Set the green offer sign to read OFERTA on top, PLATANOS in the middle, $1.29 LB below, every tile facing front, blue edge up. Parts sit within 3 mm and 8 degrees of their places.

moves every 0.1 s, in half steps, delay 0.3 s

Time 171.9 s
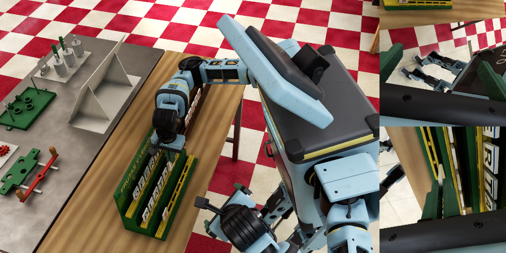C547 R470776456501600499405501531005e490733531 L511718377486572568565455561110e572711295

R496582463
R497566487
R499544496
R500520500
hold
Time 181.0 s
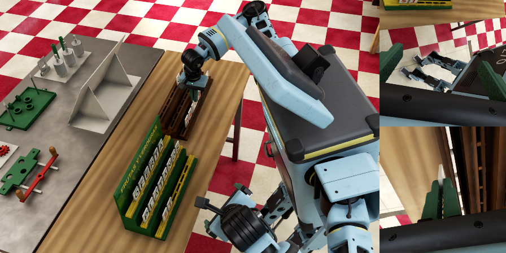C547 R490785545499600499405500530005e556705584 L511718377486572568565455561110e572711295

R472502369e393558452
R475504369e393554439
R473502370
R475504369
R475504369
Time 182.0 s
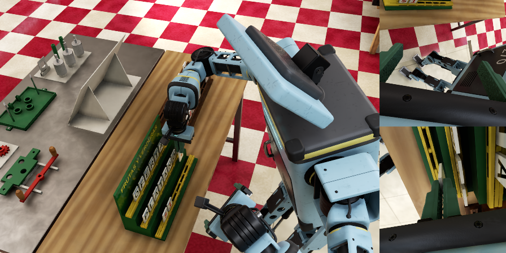C547 R477786476500600499405501531005e504735553 L511718377486572568565455561110e572711295

R482536404
R486544432
R494546464
R497536487
R499520498
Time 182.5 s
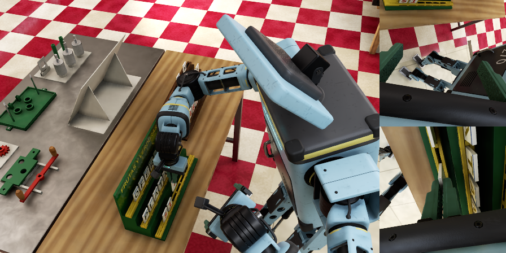C547 R471791446501600499405501531005e490741523 L511718377486572568565455561110e572711295

hold
R500500500
hold
hold
R502504499
R500508497
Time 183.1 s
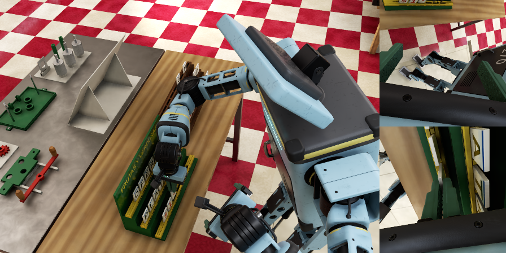C547 R471798442500600498405501531005e490744518 L511718377486572568565455561110e572711295

R500512497
R502512499
R501516502
R500500500
hold
hold
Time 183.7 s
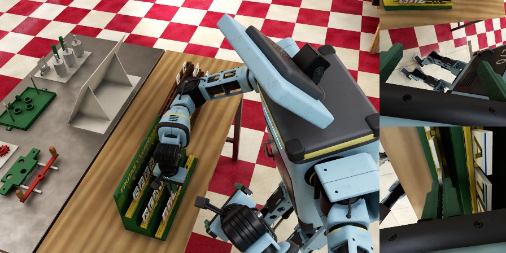C547 R471799442500600498405501531005e491745518 L512718377486572568565455561110e572711295

hold
hold
hold
R501496502
R501492502
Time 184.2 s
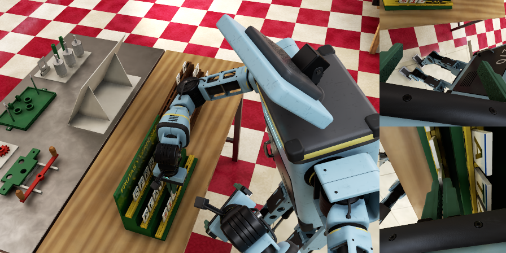C547 R471799442500600498405501531005e491745518 L511718377486572568565455561110e572711295

R500492500
hold
hold
hold
R499502498501500502500
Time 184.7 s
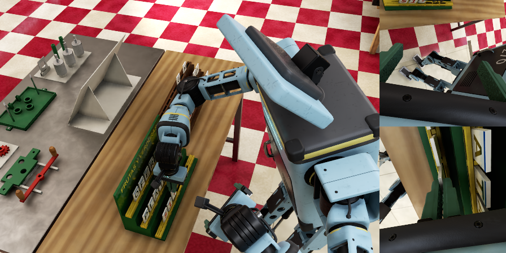C547 R471797442500600498405501531005e490744518 L511718377486572568565455561110e572711295

R498504494
R497506492
R498508494
R500510497
R500512500
R500516500
